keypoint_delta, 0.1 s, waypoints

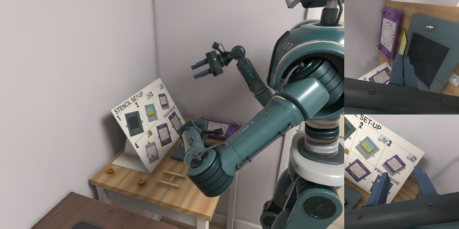R 95 353 1172, -91 41 10, -14 -52 84, 46. L 114 552 915, 34 56 75, -23 83 -51, 0. Base. Camera 674, -2 44 90, 100 4 0

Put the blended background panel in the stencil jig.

R500500500500501501499500500 L498517500496503499498496503 B500500500
